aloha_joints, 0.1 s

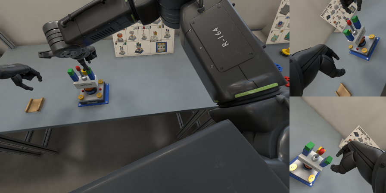R joints 113 4 -116 88 74 -73 105, 566 43 226, 3 1 -100, 96 -28 3, 18, tips 12 18 104, 12 61 105, 5 37 56, -9 35 49, -19 34 45. L joints 92 62 -95 95 97 -50 -10, 571 262 201, 1 0 -100, -76 66 -1, 21, tips 13 -16 104, 13 -63 105, 5 -36 62, -8 -33 55, -18 -33 50. Torso joints 746. Base. Head -23 57. Camera 119 -25 583, 50 -21 -84, -39 -92 0
[1.614, 1.078, -1.651, 1.653, 1.692, -0.879, -0.183, 0.26, 0.013, -0.016, 0.104, 0.013, -0.063, 0.105, 0.005, -0.036, 0.062, -0.008, -0.033, 0.055, -0.018, -0.033, 0.050, 1.970, 0.069, -2.017, 1.536, 1.299, -1.268, 1.826, 0.22, 0.012, 0.018, 0.104, 0.012, 0.061, 0.105, 0.005, 0.037, 0.056, -0.009, 0.035, 0.049, -0.019, 0.034, 0.045, 0.746, 0.000, 0.000, 0.000, -0.399, 0.998]

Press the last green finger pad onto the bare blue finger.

[1.613, 1.078, -1.652, 1.654, 1.690, -0.878, -0.181, 0.25, 0.013, -0.016, 0.104, 0.013, -0.062, 0.105, 0.005, -0.036, 0.062, -0.008, -0.033, 0.055, -0.018, -0.033, 0.049, 2.105, 0.210, -2.036, 1.736, 1.355, -1.269, 1.839, 0.24, 0.013, 0.017, 0.104, 0.013, 0.062, 0.105, 0.005, 0.037, 0.061, -0.009, 0.033, 0.053, -0.018, 0.033, 0.047, 0.747, 0.000, 0.000, 0.000, -0.398, 0.998]
